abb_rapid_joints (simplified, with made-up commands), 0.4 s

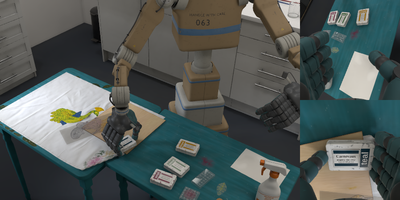R joints 22 40 73 38 -96 56, 510 -503 36, 0 0 -100, 50 -87 0, 90, tips 0 -58 179, 43 57 184, 14 57 184, -14 57 184, -43 57 184. L joints 60 18 42 70 -98 -22, 680 76 254, -6 -78 -63, -85 37 -37, 76, tips 0 52 180, 43 -50 184, 14 -50 184, -14 -50 184, -43 -50 184. Torso joints 530. Camera 1686 -539 1147, -79 11 -60, 14 99 -1
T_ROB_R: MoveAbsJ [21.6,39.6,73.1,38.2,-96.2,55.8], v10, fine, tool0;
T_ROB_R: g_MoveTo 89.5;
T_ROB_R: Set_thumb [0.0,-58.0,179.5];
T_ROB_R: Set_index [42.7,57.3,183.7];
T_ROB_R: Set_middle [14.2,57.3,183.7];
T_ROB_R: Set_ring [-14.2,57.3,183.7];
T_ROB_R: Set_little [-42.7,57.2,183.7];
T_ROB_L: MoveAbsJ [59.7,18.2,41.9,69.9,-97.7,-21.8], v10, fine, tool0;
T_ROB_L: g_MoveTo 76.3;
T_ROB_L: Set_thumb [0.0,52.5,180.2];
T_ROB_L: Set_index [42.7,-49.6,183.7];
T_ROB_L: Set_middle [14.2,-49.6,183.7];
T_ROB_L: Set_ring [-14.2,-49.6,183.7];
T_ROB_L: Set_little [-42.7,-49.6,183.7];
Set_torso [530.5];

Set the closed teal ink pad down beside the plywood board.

T_ROB_R: MoveAbsJ [21.5,39.3,72.5,37.9,-95.6,55.5], v10, fine, tool0;
T_ROB_R: g_MoveTo 74.6;
T_ROB_R: Set_thumb [0.0,-39.0,178.5];
T_ROB_R: Set_index [42.7,48.3,183.7];
T_ROB_R: Set_middle [14.2,48.3,183.7];
T_ROB_R: Set_ring [-14.2,48.3,183.7];
T_ROB_R: Set_little [-42.7,48.2,183.7];
T_ROB_L: MoveAbsJ [59.9,18.1,41.6,69.8,-97.6,-21.9], v10, fine, tool0;
T_ROB_L: g_MoveTo 77.3;
T_ROB_L: Set_thumb [0.0,53.7,180.2];
T_ROB_L: Set_index [42.7,-49.7,183.7];
T_ROB_L: Set_middle [14.2,-49.7,183.7];
T_ROB_L: Set_ring [-14.2,-50.0,183.7];
T_ROB_L: Set_little [-42.7,-49.7,183.7];
